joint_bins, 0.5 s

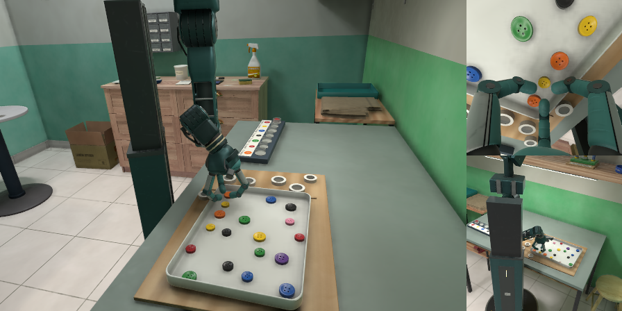R joints 104 -10 135 41 -108 123, 93 -234 45, 0 0 -100, -89 46 0, 27, tips 0 -22 137, 19 11 136, -19 11 136. Torso joints 749. Base. Camera -19 -975 509, 17 90 -41, 98 -21 -4

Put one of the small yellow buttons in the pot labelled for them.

128 121 112 124 146 112 47 128 128 128 128 128 128 128 128 128 128 128 128 128
